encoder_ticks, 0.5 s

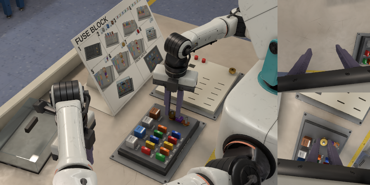R joints 81 28 -80 111 -95 99 153, 389 -77 46, 0 0 -100, -94 -34 0, 23. L joints 135 67 -124 113 -71 91 60, 391 334 146, 0 -1 -100, 32 -95 0, 80. Torso joints 300. Base. Camera -100 726 953, 46 -59 -66, -79 -62 0
2970,2365,1142,3315,966,3169,3784,23,3587,2809,635,3337,1235,3085,2730,80,300,0,0,2048

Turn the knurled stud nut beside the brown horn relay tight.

2971,2365,1142,3315,966,3168,3773,38,3587,2809,635,3337,1235,3085,2730,80,300,0,0,2048
